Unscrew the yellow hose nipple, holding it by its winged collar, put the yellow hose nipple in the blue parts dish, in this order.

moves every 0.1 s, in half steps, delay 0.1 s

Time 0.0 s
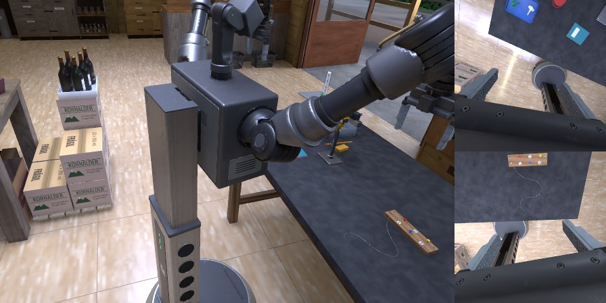C532 R635592429500600500549500413110e591523384 L541595614500600500550500413110e481525595

hold
B498500504
B493500515
B485500530
R494496501 L492498500 B478499545
R490494502 B472499557
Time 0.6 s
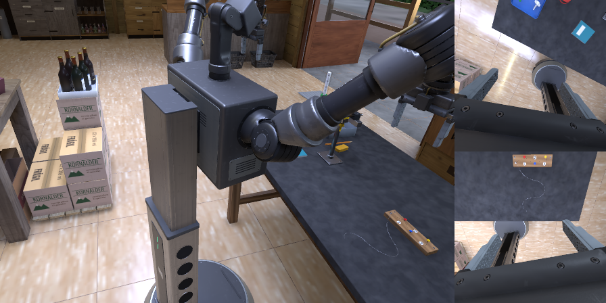C532 R634593437500600500556500417110e592523389 L526595615499600500556500417110e467525591

L488498501 B467498567
R496498501 B463498574
L498498498 B462497578
B462497576
R500500498 B464498571
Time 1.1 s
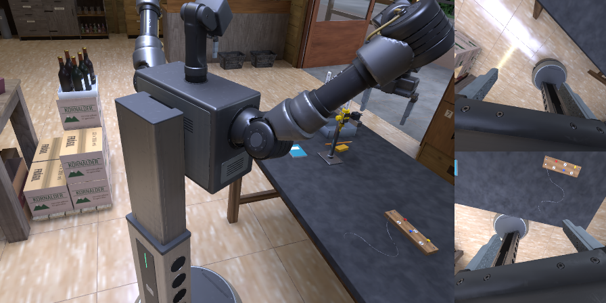C532 R622592462500600500574500432110e594522403 L475595609500600500574500432110e429525575

B467498564
B472498556
B478499544
R506504501 L507502503 B485499528
B493500514
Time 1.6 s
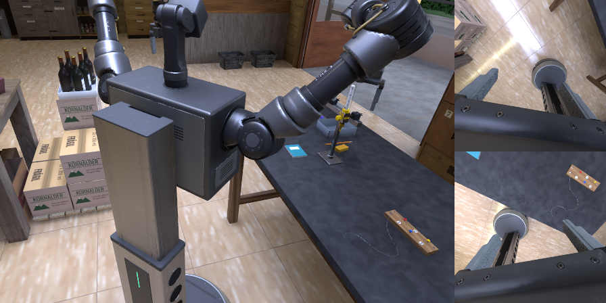C532 R607592480500600500586500448110e592522418 L434595595500600500586500449110e393525550

R508504498 L511500502
R506502501 L509500504
hold
hold
hold
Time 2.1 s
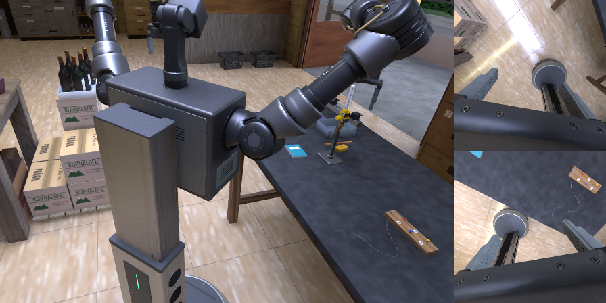C532 R607592481500600500586500450110e591523419 L433595594500600500586500450110e390525547

hold
hold
hold
hold
hold
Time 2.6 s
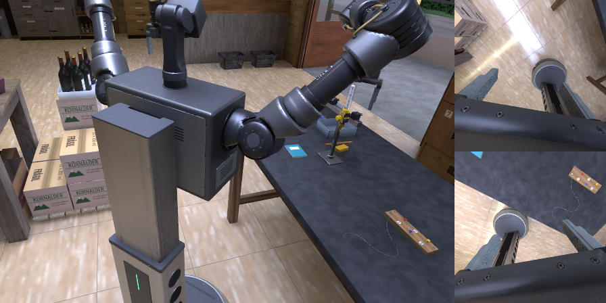C532 R607592481500600500586500450110e591522420 L433595594500600500586500450110e390525547

R522492489514502507496e506508462
R549486479528504514492e513518428
R567484469537506518500e524536406
R570490466539504518496e527546410
R572494465541504518500e531558411
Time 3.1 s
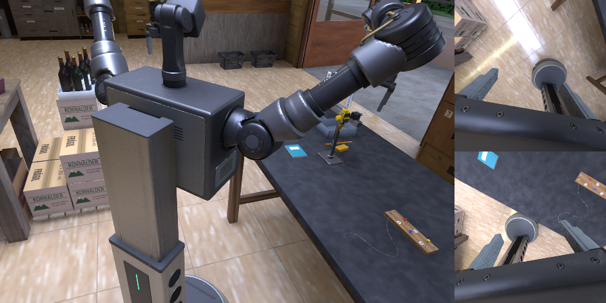C532 R616590477491598518584517449098e594526409 L432595594500600500586500450110e390525547

R569496468540502516496
R565502471541502511500
R565508471541500509496
R567516469541500509500
R568520466541500509495
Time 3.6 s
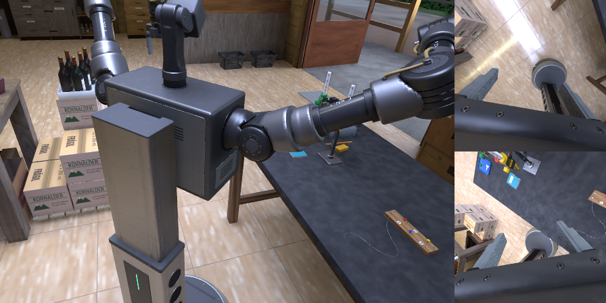C532 R633590470480584550580543459090e602542389 L432595594500600500586500450110e390525547

R567530471543498507500
R564536475542498505496
R560546483542498503500
R555552488541498501494
R552564497543496499500
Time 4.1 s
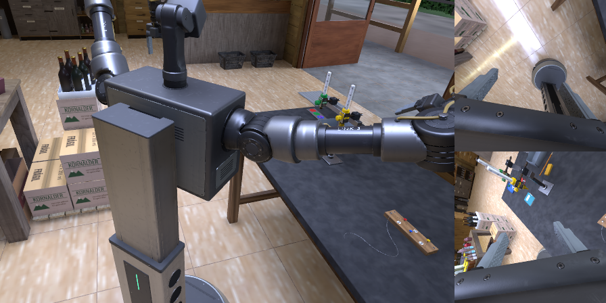C532 R650600463474558578578560481075e610570378 L433595594500600500586500450110e390525547

R551570507542494497495
R544578521542492495500
R535576529539492493500
R519552522525496494500
R508522510
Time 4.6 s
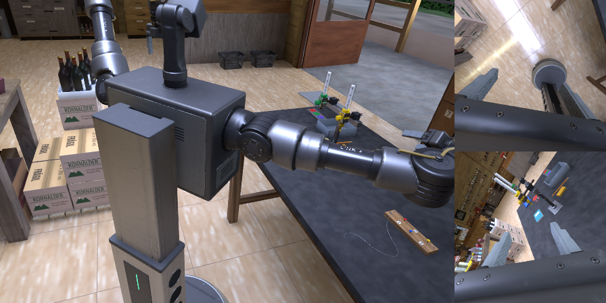C532 R659616467471532590580560505070e614589380 L433595594500600500586500450110e390525547

hold
hold
hold
Re497494495
hold
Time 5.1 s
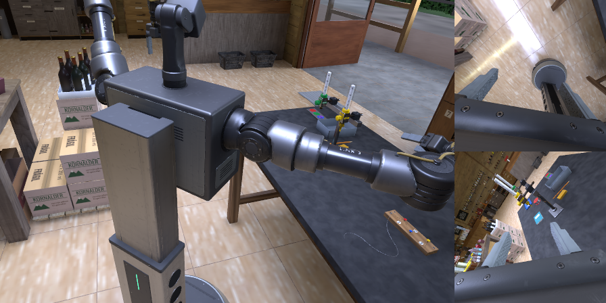C532 R659617468471531591581559506070e614591380 L432595594500600500586500450110e390525547

Re493488489
R500514510508498498494
R505540532519494494500
R508566556528490490489
R507574576532488487500
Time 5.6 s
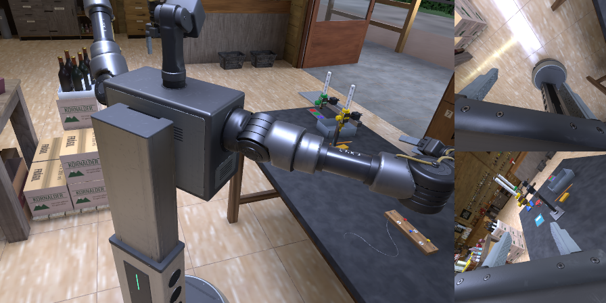C532 R660622471470524592582556512070e614594380 L432595594500600500586500450110e390525547

R500570592531486483484
R486562602530486479500
R474550606530484477483
R467540608527484475500
R465530610525482474496
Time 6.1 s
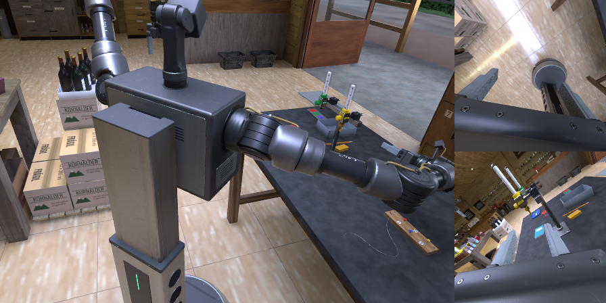C532 R656638496459505591586534538049e620614404 L433595594500600500586500450110e390525547

R459522612522482470500
R456512608522482470495
R451504603522482469500
R453498592520482471500
R468496560512488481500
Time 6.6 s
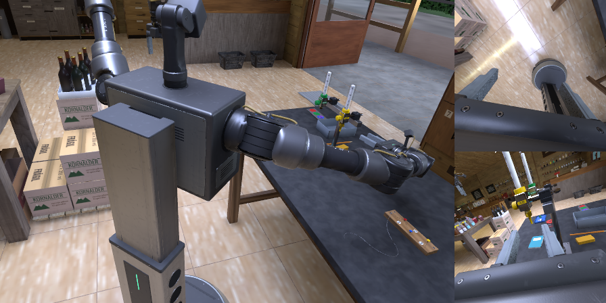C532 R645641522445500583583504555040e620617428 L433595594500600500586500450110e390525547

hold
hold
R501498496500502500500
hold
hold
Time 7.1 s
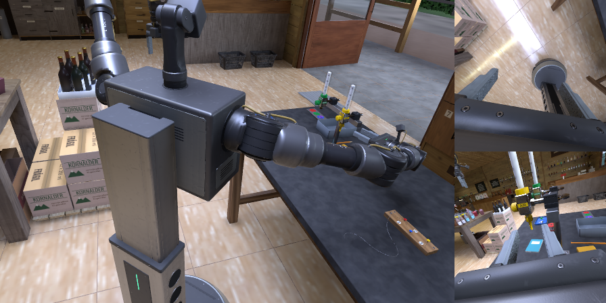C532 R644640525444500583583500556040e620617430 L433595594500600500586500450110e390525547

hold
hold
R484502520
R468504540
R460504550
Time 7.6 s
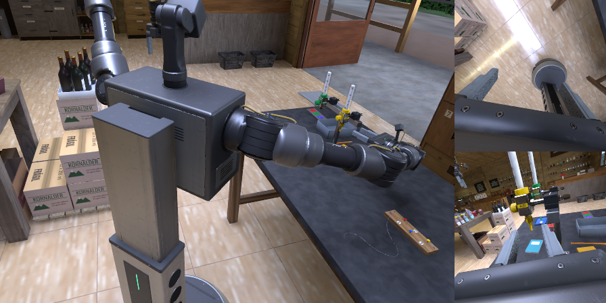C532 R642640527444500583583500556040e620617430 L433595594500600500586500450110e390525547

R463502547
R468500542
R474500539
R477500534
R480500529
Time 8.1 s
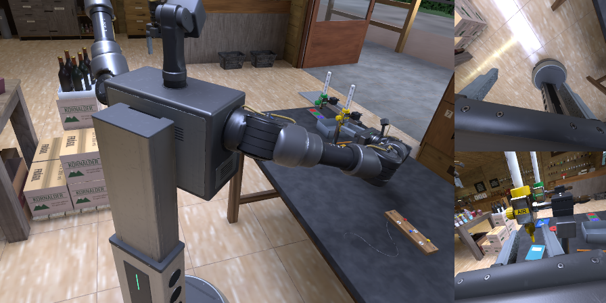C532 R634641538444500583583500556040e619619434 L433595594500600500586500450110e390525547

R483500524
R484500522500500500460
R489500515
R495500507
hold
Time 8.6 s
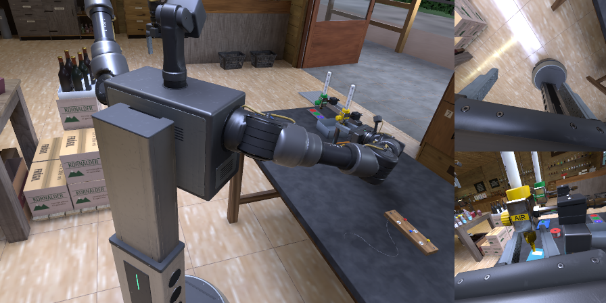C532 R630641543444500583583500556019e618620437 L433595594500600500586500450110e390525547

R500500500
hold
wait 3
R502502502500516500500
R502504502500534500500
R504504501500544500500e496532409
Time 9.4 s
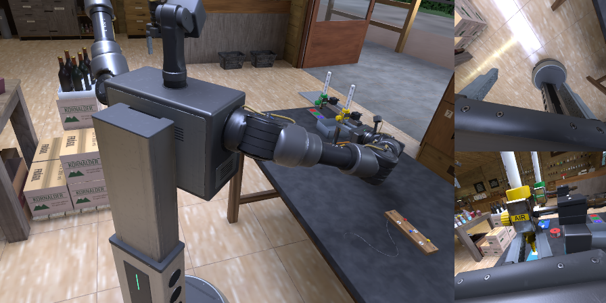C532 R630641543446500584584500554018e618621435 L433595594500600500586500450110e390525547

R506502499500544500500
R506502499500544500500
R506502499500544500500
R506502499500544500500
R505502497498544500500
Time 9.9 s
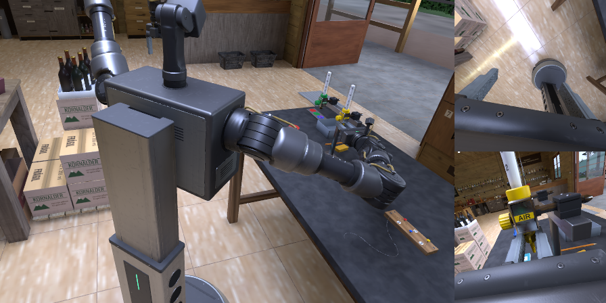C532 R631641544480500598598500520018e617628418 L432595594500600500586500450110e390525547

R505502497498546500500
R505502497500544500500
R503502497500544500500
R503502497500544500500
R503502497500544500500
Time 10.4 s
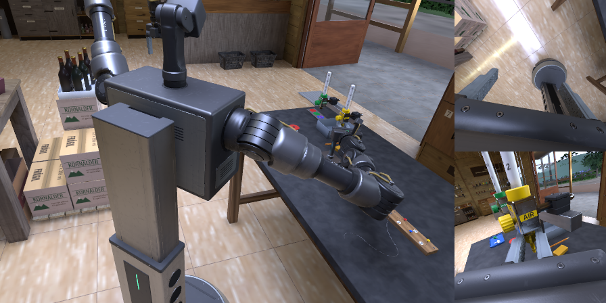C532 R633641544521500598598500479018e613635414 L432595594500600500587500450110e390525547

R503502495500544498500
R503502495500544498500e478546538
R503500495500544500500
R501500496500544500500
R501500496500542500500
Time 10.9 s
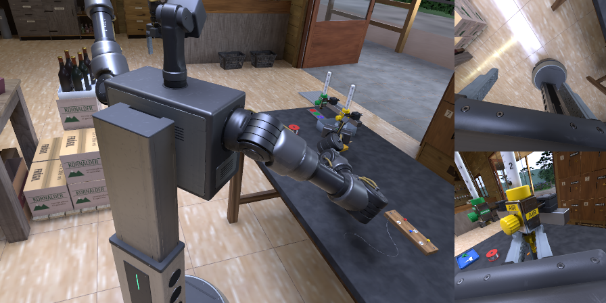C532 R634641543553499585585500447018e609644420 L433595594500600500587500450110e390525547

R501500496500544500500
R501502496500544500500
R501502494500544500500
R501502494500544500500
R499502494500544502500e407540615
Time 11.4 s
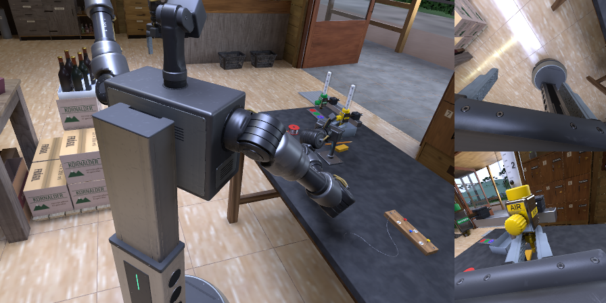C532 R635641543579499561561500421018e595657441 L433595594500600500586500450110e390525547

R499504494500546502500e394536612
R499506494498546502500e387526609
R499506494498544502500e392510604
R499508494500544502500e389500600
R499510494500542502500e394488595
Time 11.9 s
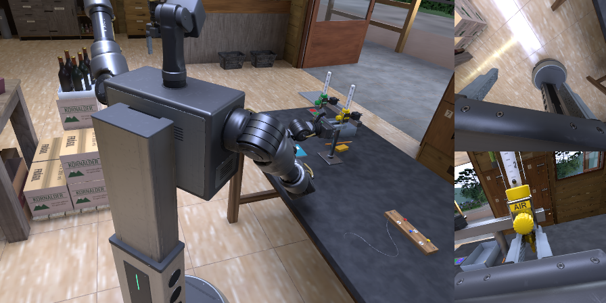C532 R636641541597499524524500403018e567664472 L432595594500600500586500450110e390525547

R497512497498528502500e430486563
R496512499498512502500
hold
hold
hold
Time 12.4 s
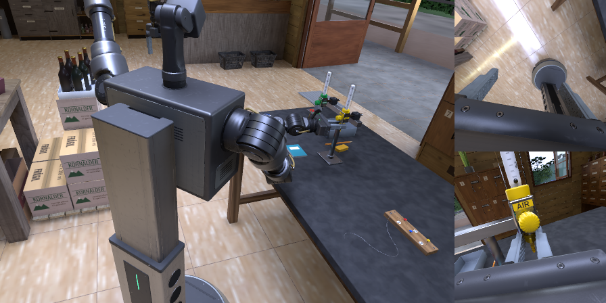C532 R636641541600499508508500400018e558661480 L433595594500600500586500450110e390525547

R496508501498500502523
R496504501498498502500e489506496
R496502501498496502500e484512493
R498496500500492500500e487516487
R500496502500480500500e492532465
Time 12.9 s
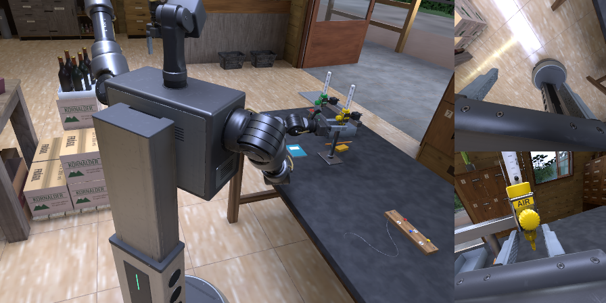C532 R635642541600500510510500400041e557663480 L433595594500600500586500450110e390525547

R500498502500466500500
R500500502500458500500
R500500502502456500500
R499500504502456500500
R497500505500456500500
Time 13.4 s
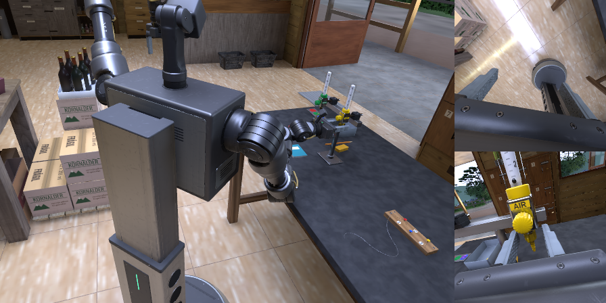C532 R635641541593500538538500407041e560671465 L433595594500600500586500450110e390525547

R497500505500456500500
R497500503500456498500
R498500502500456500500
R498500502500456500500
R498500502500456500500
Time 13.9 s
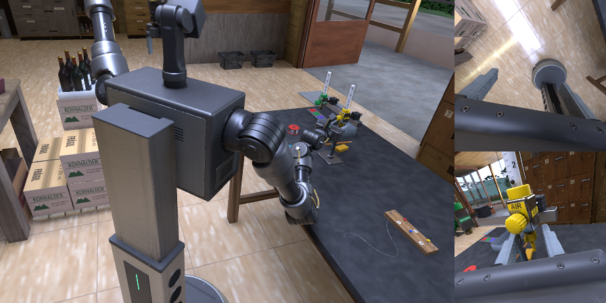C532 R634641542574500568568500426041e574674442 L433595594500600500586500450110e390525547

R497502503500456500500
R497500503500454500500
R497502503500454500500
R497502503500454500500
R497502503500456502500
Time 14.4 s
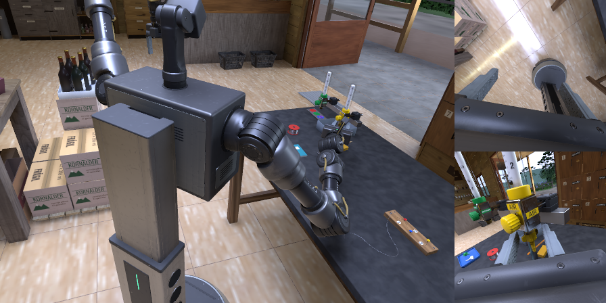C532 R633641543545499589589499455041e591665423 L433595594500600500586500450110e390525547

R497500503498454502500
R496500501498456500500
R498498500500456500500
R496500501500456500500
R496500501500456502500
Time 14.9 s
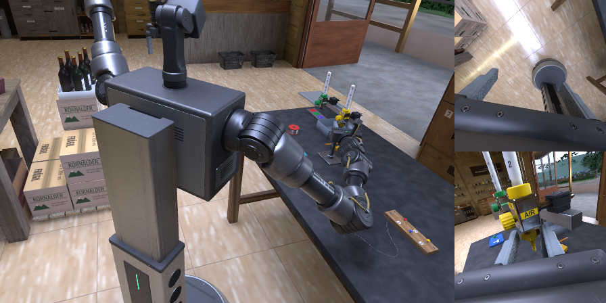C532 R632641544510500599599500490041e602653416 L433595594500600500586500450110e390525547

R496500499500456500500
R496500499500456500500
R496498499500456500500
R494500499498456500500e538432551
R496498499498456500500
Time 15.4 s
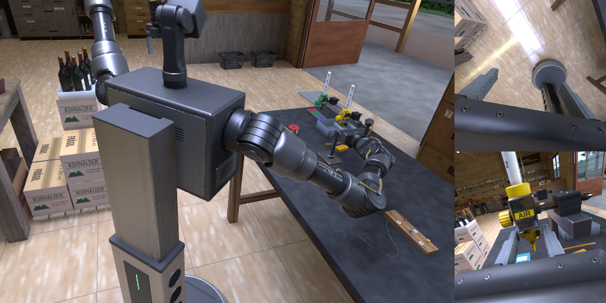C532 R631642544474500596596500526041e610642422 L433595594500600500586500450110e390525547

R496500499500458500500
R496498499500460500460
R496498499500468500500
R500496498500482500500
R498500498
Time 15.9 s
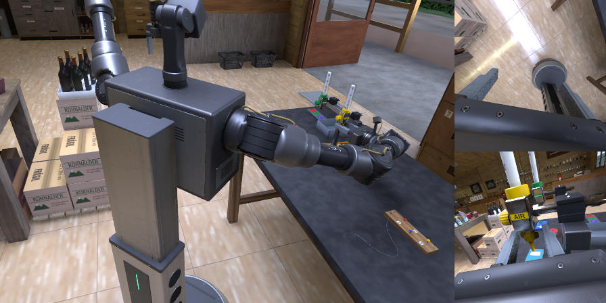C532 R630642543444500583583500556030e616622442 L433595594500600500586500450110e390525547

R500500500500506498500
R500502502500520500500
R500500502500534500500e485580413
R504500501500542500500
R504500501500544498500
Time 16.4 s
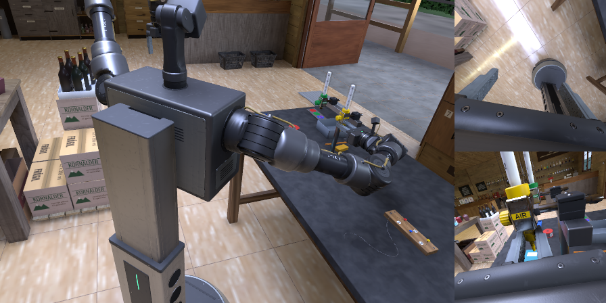C532 R631642543461500592592500539018e614633430 L433595593500600500586500450110e390525547

R504500501500544498500
R504500501500544500500
R504500501502544500500
R504498501502544500500
R504498501500544500500
